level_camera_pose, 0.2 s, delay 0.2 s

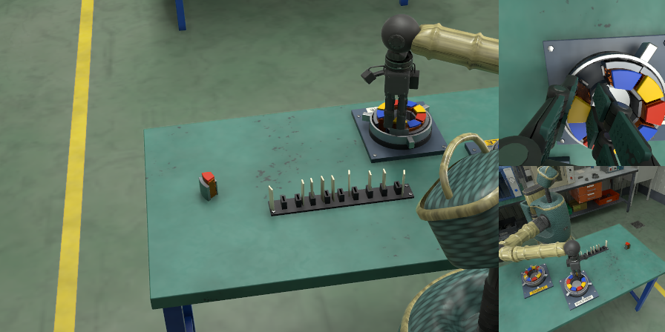R 288 1144 1641, 0 100 0, 21 0 98, 23. Base. Camera 1234, -4 61 79, 100 6 0
R572786660500600500521500598023 B500500500

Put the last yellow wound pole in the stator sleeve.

R572788660500600500521500598000
